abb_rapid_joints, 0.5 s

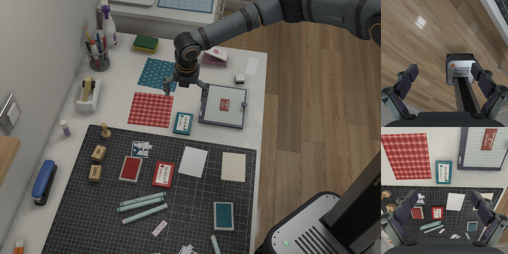R joints -11 67 73 71 -73 -61, 366 -606 163, 0 0 -100, -71 71 0, 106. L joints 22 0 77 0 -98 0, 532 216 134, 0 0 -100, 0 -100 0, 106. Torso joints 851. Camera 871 55 1192, -36 -44 -82, -81 59 4
T_ROB_R: MoveAbsJ [-10.7,67.2,73.0,71.0,-73.1,-61.5], vmax, fine, tool0;
T_ROB_R: g_MoveTo 105.9;
T_ROB_L: MoveAbsJ [21.5,0.1,76.5,0.0,-98.0,0.0], vmax, fine, tool0;
T_ROB_L: g_MoveTo 106.0;
Set_torso [851.4];

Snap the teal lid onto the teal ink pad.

T_ROB_R: MoveAbsJ [-10.7,67.1,72.9,71.0,-73.0,-61.5], vmax, fine, tool0;
T_ROB_R: g_MoveTo 106.0;
T_ROB_L: MoveAbsJ [21.5,0.1,76.4,0.1,-97.9,0.0], vmax, fine, tool0;
Set_torso [800.3];
